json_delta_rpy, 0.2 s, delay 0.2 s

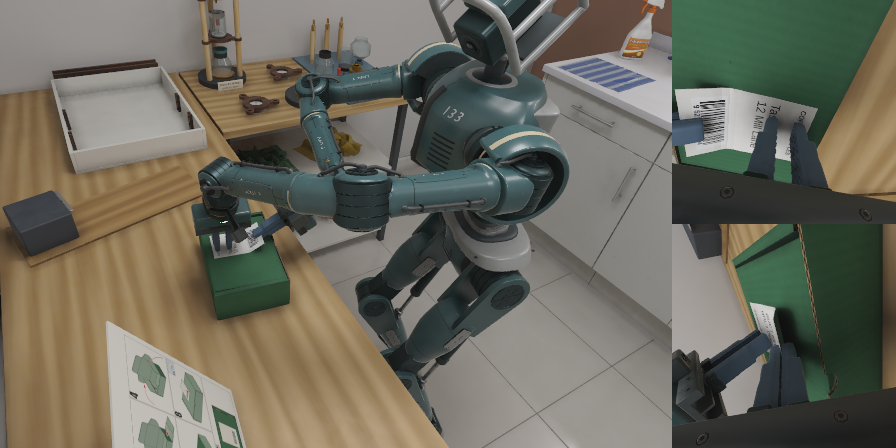R 502 41 914, 85 18 -50, -49 -9 -86, 0. L 581 66 911, 6 -21 -98, 98 20 1, 14. Base. Camera 507 849 1614, -17 -75 -64, -98 16 7

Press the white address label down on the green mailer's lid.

{"right": {"grip": 0.13}}
